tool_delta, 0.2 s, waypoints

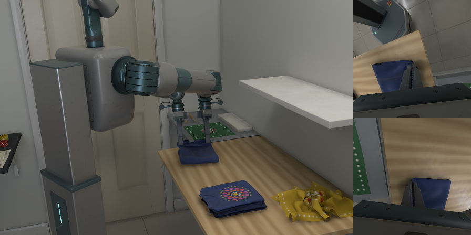R 129 717 1840, 3 97 -25, 8 -25 -97, 5. L -14 717 1826, 3 97 -25, -8 25 96, 4. Base. Camera 764, -1 30 95, 100 5 0

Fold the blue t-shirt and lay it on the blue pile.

R500486511498499500501 L501513511502501500496 B500500500
